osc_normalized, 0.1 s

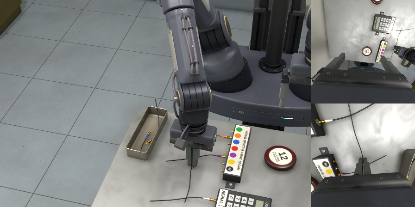R 465 -183 14, 1 0 -100, -10 -99 0, 2. L 486 80 272, 0 0 -100, 0 -100 0, 110. Camera 1387 -39 1038, -73 -19 -66, -22 98 -4

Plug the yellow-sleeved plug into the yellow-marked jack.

[-0.002, -0.001, 0.062, 0.000, 0.000, 0.000, 1.00, 0.000, 0.000, 0.000, 0.000, 0.000, 0.000, -1.00]
